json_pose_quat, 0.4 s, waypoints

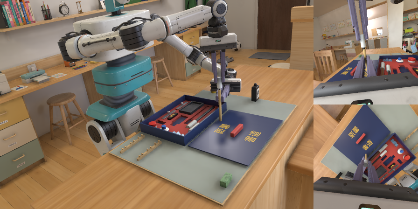R 519 66 200, 0 0 -100, -82 -57 0, 16. L 516 75 116, 32 -95 0, -95 -32 0, 9. Base. Camera 1000 -792 554, -64 66 -41, 75 65 -14
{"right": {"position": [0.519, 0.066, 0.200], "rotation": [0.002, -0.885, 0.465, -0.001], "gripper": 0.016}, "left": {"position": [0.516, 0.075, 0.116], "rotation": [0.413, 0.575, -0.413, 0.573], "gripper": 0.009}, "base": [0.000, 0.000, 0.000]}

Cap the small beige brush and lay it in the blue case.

{"right": {"position": [0.520, 0.067, 0.197], "rotation": [0.002, -0.885, 0.465, -0.002], "gripper": 0.028}, "left": {"rotation": [0.414, 0.574, -0.413, 0.573], "gripper": 0.000}}
